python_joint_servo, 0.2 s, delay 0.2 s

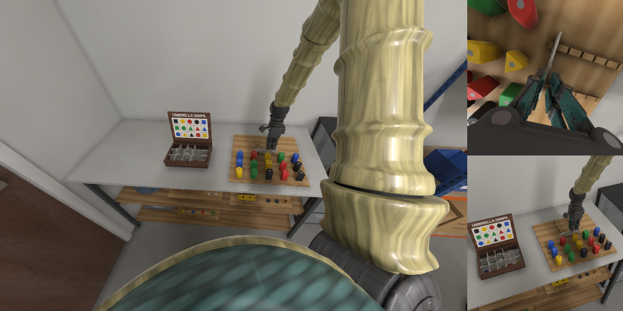R joints 141 19 -18 111 -8 -27 99, 633 -490 73, 0 0 -100, 88 -47 0, 13. Torso joints 612. Base. Head -24 46. Camera 124 -33 661, 64 -28 -72, -41 -91 0
arm.servo_j([2.465, 0.335, -0.308, 1.939, -0.132, -0.467, 1.734])
arm.gripper.move(0.013)
torso.move(0.612)
base.move(0.000, 0.000, 0.000)
head.move(-0.418, 0.799)

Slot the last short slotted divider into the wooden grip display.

arm.servo_j([2.433, 0.341, -0.301, 1.936, -0.127, -0.438, 1.731])
